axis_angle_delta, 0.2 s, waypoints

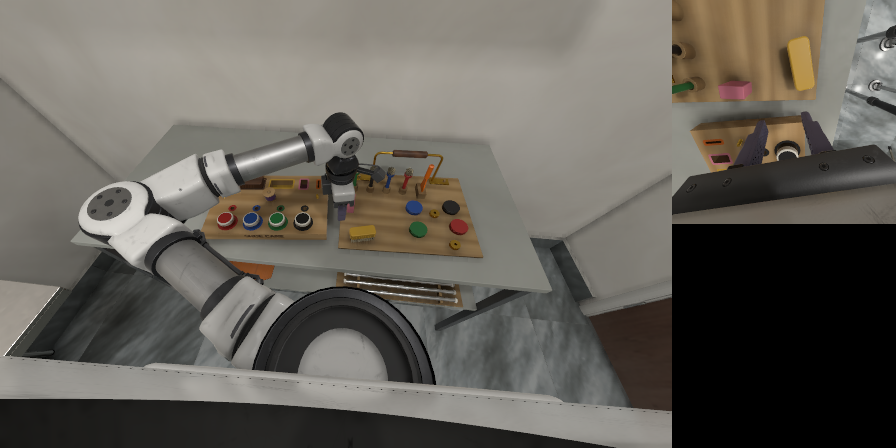R 619 19 113, 1 1 -100, -98 -20 -1, 47. Base. Head 4 56. Camera 241 5 595, 56 4 -83, 7 -100 0

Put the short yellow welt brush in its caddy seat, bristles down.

position: -2.1 -4.8 -0.7; rotation: -0.63 0.76 0.13 0.5
base: 0.0 0.0 0.0
